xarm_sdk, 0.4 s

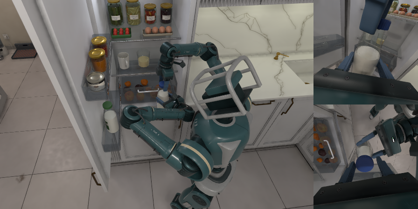R 393 -49 429, 4 9 -100, -83 56 2, 62. L 392 -52 341, 95 -27 -17, -27 -96 0, 64. Camera -93 624 1145, 43 -54 -72, -78 -62 0
right.set_servo_cartesian([393.0, -49.2, 429.3, 179.1, 5.6, -123.8])
right.set_gripper_position(476)
left.set_servo_cartesian([392.4, -51.6, 341.0, -178.9, -80.0, -17.0])
left.set_gripper_position(497)

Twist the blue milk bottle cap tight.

right.set_servo_cartesian([392.7, -48.3, 429.3, 179.4, 0.4, -124.3])
left.set_servo_cartesian([392.0, -51.4, 342.3, -178.9, -80.2, -17.0])
left.set_gripper_position(422)
